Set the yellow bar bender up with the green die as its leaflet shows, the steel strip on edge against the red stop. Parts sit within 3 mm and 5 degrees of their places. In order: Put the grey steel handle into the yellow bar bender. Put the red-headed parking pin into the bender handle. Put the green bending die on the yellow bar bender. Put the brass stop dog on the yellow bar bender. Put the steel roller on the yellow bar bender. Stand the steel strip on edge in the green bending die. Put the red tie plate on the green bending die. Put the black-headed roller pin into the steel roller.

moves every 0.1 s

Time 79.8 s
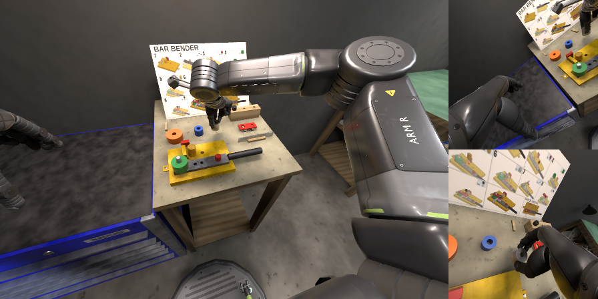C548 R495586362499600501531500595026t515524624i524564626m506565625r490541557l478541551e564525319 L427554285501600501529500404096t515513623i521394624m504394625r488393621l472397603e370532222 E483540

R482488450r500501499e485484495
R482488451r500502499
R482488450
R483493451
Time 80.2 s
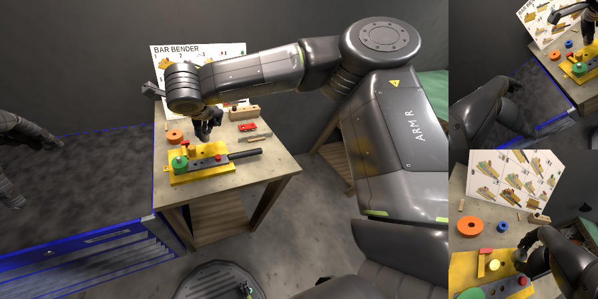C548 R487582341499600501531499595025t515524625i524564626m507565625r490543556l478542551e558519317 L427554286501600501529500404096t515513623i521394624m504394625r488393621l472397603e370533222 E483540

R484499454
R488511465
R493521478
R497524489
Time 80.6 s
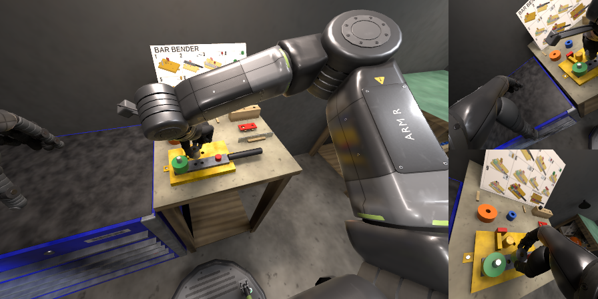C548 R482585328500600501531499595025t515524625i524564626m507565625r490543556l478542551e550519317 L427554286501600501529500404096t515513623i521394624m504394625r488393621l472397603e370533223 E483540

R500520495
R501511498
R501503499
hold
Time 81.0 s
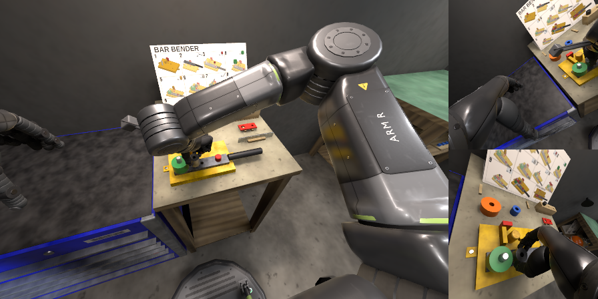C548 R481592325500600500531500595025t515524625i524564626m507565625r490543556l478542551e548522318 L427554286501600501529500404096t515513623i521394624m504394625r488393621l472397603e370533222 E483540

hold
hold
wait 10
R502500500
R502501500500500501500
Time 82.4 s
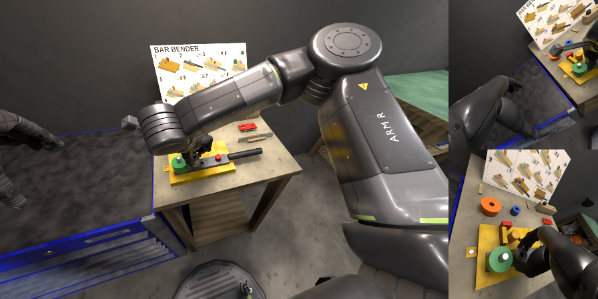C548 R481593326499600500531500595025t515524625i524564626m507565625r490543556l478542551e548522318 L427554286501600501529500404096t515513623i521394624m504394625r488393621l472397603e370533223 E483540

R502503500
R502503500
R501502499
R501501499
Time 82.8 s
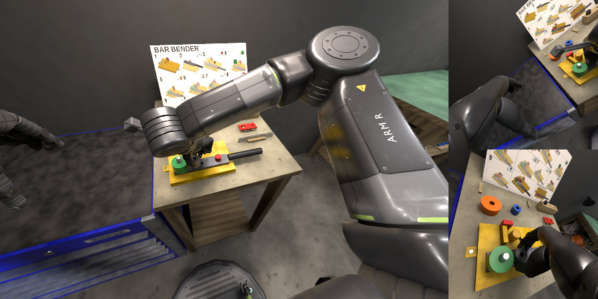C548 R482594326499600500531500595025t515524625i524564626m507565625r490543556l478542551e548523318 L427554286501600501529500404096t515513623i521394624m504394625r488393621l472397603e370533222 E483540

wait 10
Rt501512497m499496499
Rt500506499i500497499m500498499
R501498499t500499500i500501500m501500500
Rm501501500
R501497500t500498500i500502500m500502500
R501496500t500498500i500502500m500502500
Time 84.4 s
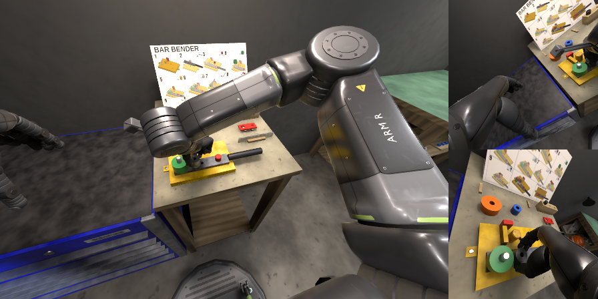C548 R482594326499600500531500595029t515522625i524566626m507566625r490543556l478542551e548523318 L427554286501600501529500404096t515513623i521394624m504394625r488393621l472397603e370533223 E483540

R502493500t500497500i500503500m500503500
R504486501500499500500t500494500i500509500m500507500r500499502l500499501
R508479503500497500500t500497500r500498506l501498505
R521482512500494500500t500500499i500505500r500498504l500499504
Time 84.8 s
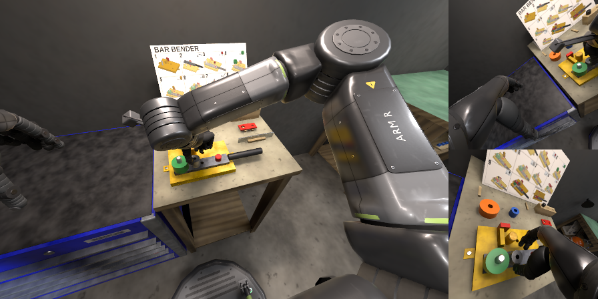C548 R483589327499600500530500596041t515517625i524574626m507573625r490542558l478540553e551521317 L427554286501600501529500404096t515513623i521394624m504394625r488393621l472397603e371533223 E483540

R534491520500492500500t500502500r500497504l500499503e547496498
R543497526500490500500i500500499r500498504l501498503
R544498527500490500500
R544498527500490500500l501499502
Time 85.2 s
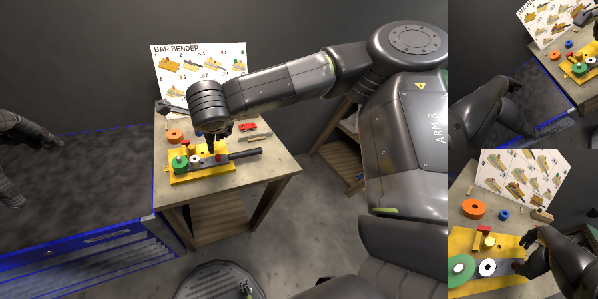C548 R496586335499600500518500598041t515519625i524575626m507574625r490539563l479538557e572521316 L427554286501600501529500404096t515513623i521394624m504394625r488393621l472397603e370533223 E483540

R543498526500489500500r500500502l500500501
R543498526500489500500r500501501
R543499526501489500500r500501501l500501501e549513481
R544499527501490499500
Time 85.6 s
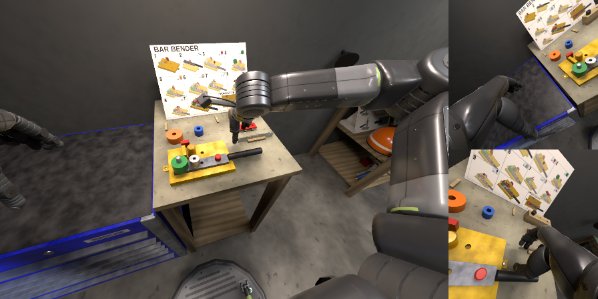C548 R514586346499600499503501600040t515519625i524575625m507574625r490540565l479538558e594527309 L427554286501600501529500404096t515513623i521394624m504394625r488393621l472397603e370533222 E483540

R544498527500490499500l500501501
R543499526500489500500
R542498526501489500500
R542498526501490500500
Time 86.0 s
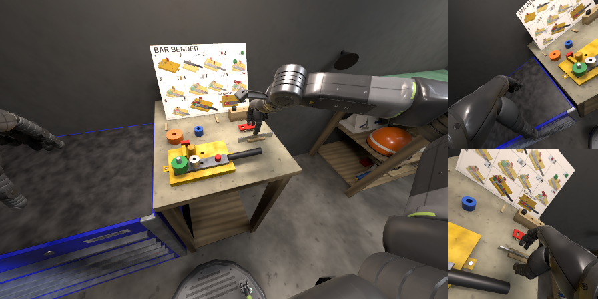C548 R534586359500600500485500599040t515519625i524575625m507574625r490540566l479539559e609534301 L426554286501600501529500404096t515513623i521394624m504394625r488393621l472397603e370533222 E483540

R538499524500491500500
R532505519500492500500
R523511514501493500500
R513515507501495499500
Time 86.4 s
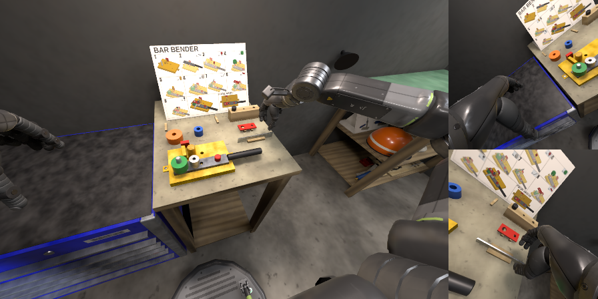C548 R546588367500600499475500597040t515519625i524575625m507574625r490540566l479539559e616540295 L426554286501600501529500404096t515513623i521394624m504394625r488393621l472397603e370533222 E483540

R505515503e502502498
R501509500500499500500
hold
hold
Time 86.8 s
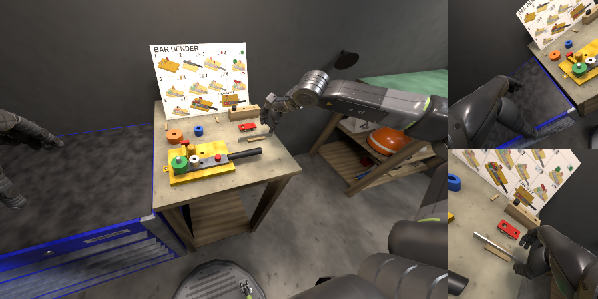C548 R549593369500600500471500596040t515519625i524575625m507574625r490540566l479539559e617540295 L427554286501600501529500404096t515513623i521394624m504394625r488393621l472397603e370533222 E483540

R500499499
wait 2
R499499499
R498499498
hold
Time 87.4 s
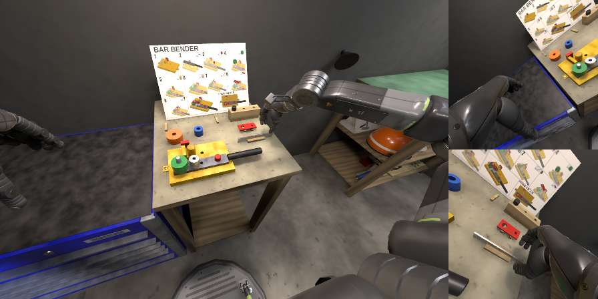C548 R548593369500600500471500596040t515519625i524575625m507574625r490540566l479539559e616540295 L427554286500600501529500404096t515513623i521394624m504394625r488393621l472397603e370533222 E483540

hold
hold
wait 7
R500506500t500502500i500499500m499499500
R500514500t500506500i500496500m499495500
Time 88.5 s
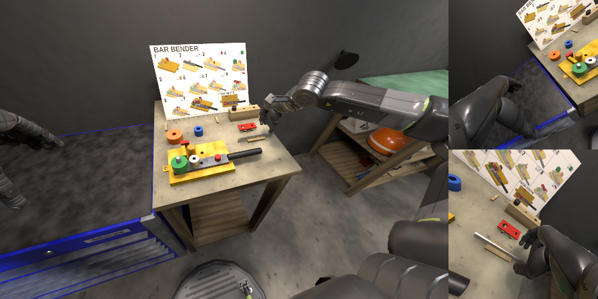C548 R548594368500600500471500596040t515519625i524575625m507574625r490540566l479539559e616540295 L427554286500600501529500404096t515513623i521394624m504394625r488393621l472397603e370533222 E483540

R500518500m500495500
R500516499t500506500i500496500m500495500
R500512499t500505500i500496500m500495500
R500507499t500505500i500496500m500495500
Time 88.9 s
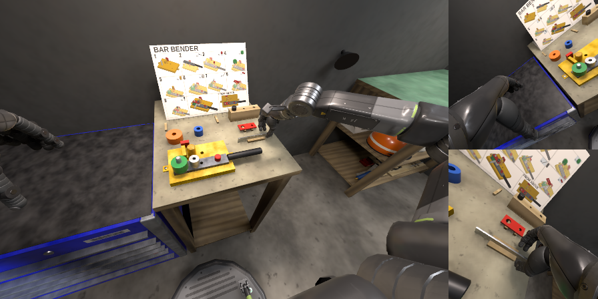C548 R548601368500600500471500596027t515527625i524569625m506567625r490540566l479539559e616542296 L427554286500600501529500404096t515513623i521394624m504394625r488393621l472397603e370533222 E483540

R500503499t500505500i500496500m500495500
R500501499t500505500i500496500m500495500
Rt500505500i500496500m500495500
R500500499t500505500i500496500m500495500
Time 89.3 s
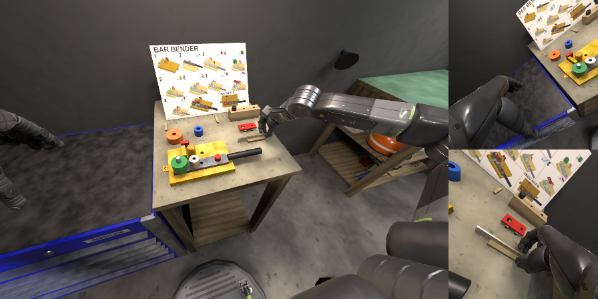C548 R548602369500600500471500596015t515533625i524564625m506561626r490540566l479539559e616543296 L427554286500600501529500404096t515513623i521394624m504394625r488393621l472397603e370533222 E483540

R500500499t500506500i500496500m500495500
R500500499t500506499i500495500m500494499
Rt500506499i500495500m500494499
R500500500t500505500i499495500m500497500
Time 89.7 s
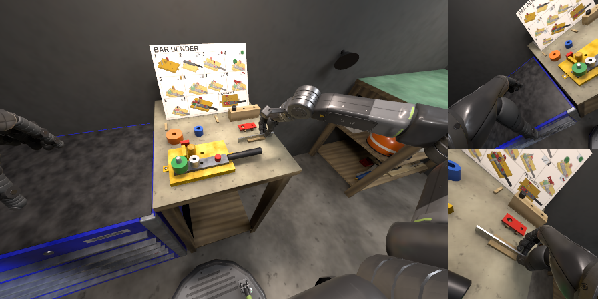C548 R548602368500600500471500596003t515539625i524559625m506555625r490540566l479539559e616543296 L427554286500600501529500404096t515513623i521394624m504394625r488393621l472397603e370533222 E483540

Rt499500500i499495500m500501500
Ri500495500m500500499
Rt500499499
Rt501511497i499497499m500495499
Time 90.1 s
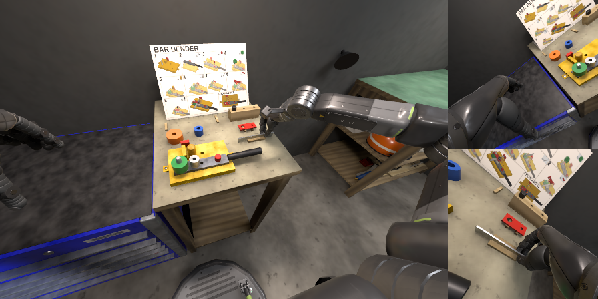C548 R548603369500600500471500596002t515538625i524554626m506555625r490540566l479539559e616543296 L427554286501600501529500404096t515513623i521394624m504394625r488393621l472397603e370533222 E483540

Rt502519494i498495497m499492497r500500497l500500497
Rt502524491i498492496m499490495l501500497
Rt502521492i498491496r500500497
Rm499489494r500500497l501501498
